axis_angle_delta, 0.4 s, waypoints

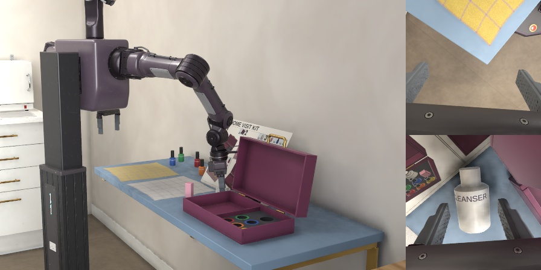R 303 -461 36, 7 -8 -99, -75 -66 0, 60. L 296 269 181, 0 0 -100, -96 -27 0, 110. Base. Camera -1158 -1817 607, 70 70 -18, 71 -71 0

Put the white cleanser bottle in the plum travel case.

right position: 0.1 -0.1 -1.4; rotation: 0.77 -0.63 -0.04 0.5
left position: 0.0 0.0 0.0; rotation: -1.00 0.01 -0.07 0.1
base: 0.0 0.0 0.0
